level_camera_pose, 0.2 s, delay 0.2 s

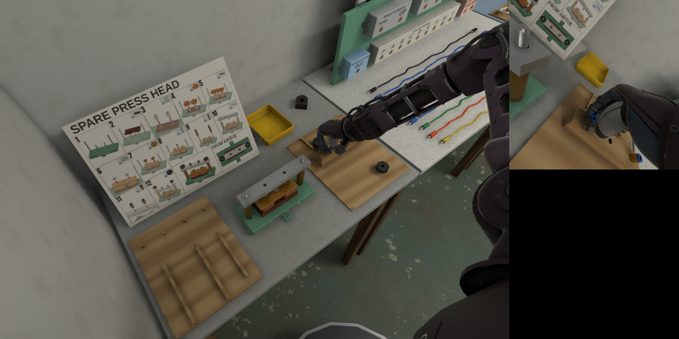R 162 685 552, 0 100 0, -57 0 82, 7, tips 12 29 105, 20 47 106, 5 50 106, -8 34 52, -18 33 48. Base. Camera 741, -5 81 58, 100 6 0
R541671388500600500443500582007t500500500i500500500m500500500r500500500l500500500 B500500500

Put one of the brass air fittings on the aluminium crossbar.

R540669388500600500443500582000t501508498i499497499m500496498r500501497l500501498
